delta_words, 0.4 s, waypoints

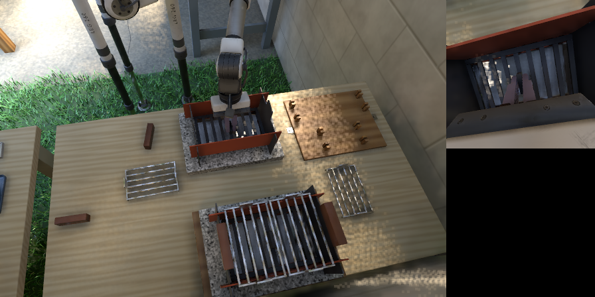R 46 753 437, 6 96 -28, -98 0 -19, 10. Base. Camera 824, 3 90 43, 100 -3 0

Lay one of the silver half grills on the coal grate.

R right 0 open 19 B500500500
